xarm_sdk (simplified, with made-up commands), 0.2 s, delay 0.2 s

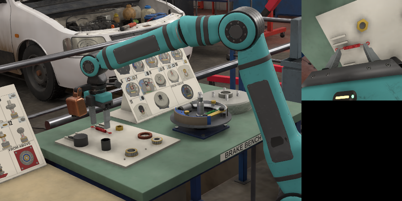R 778 74 841, 0 0 -100, -97 24 0, 69. Camera -313 1446 1466, 51 -81 -30, -85 -52 -5
arm.set_servo_cartesian([778.0, 73.7, 840.9, 180.0, -0.2, -104.1])
arm.set_gripper_position(531)

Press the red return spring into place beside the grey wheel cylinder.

arm.set_servo_cartesian([777.3, 72.8, 826.3, 179.9, 0.3, -104.2])
arm.set_gripper_position(222)
